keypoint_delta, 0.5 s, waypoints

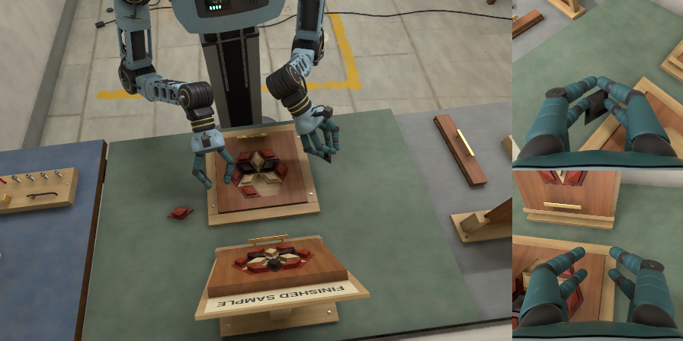R -132 727 381, 19 65 -74, -97 -1 -25, 32, tips 19 -24 131, 19 24 131, -19 24 131, -19 -24 131. L 167 726 471, 56 69 -45, -64 1 -77, 0, tips 19 5 130, 19 -8 130, -19 -18 131, -19 17 131. Base. Camera 1653, -4 87 49, 100 4 0

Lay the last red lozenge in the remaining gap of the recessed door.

R420504465558492545584492512i500500500 L381501463479500480483500476t500499499i500504499m500506498r500495498 B500500500
